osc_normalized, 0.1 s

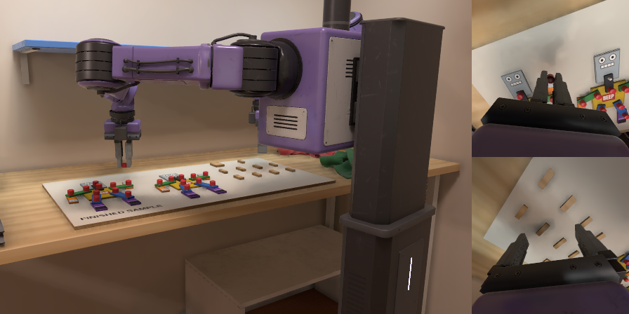R 419 -160 86, -1 0 -100, -70 71 1, 94. L 565 261 67, 10 -6 -99, -61 -79 -1, 15. Base. Camera -518 833 321, 72 -67 -19, -68 -73 1

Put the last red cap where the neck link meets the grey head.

[0.000, 0.000, 0.000, 0.000, 0.000, 0.000, -0.99, -0.090, -0.139, 0.003, 0.002, 0.000, 0.035, 1.00, 0.000, 0.000, 0.000]
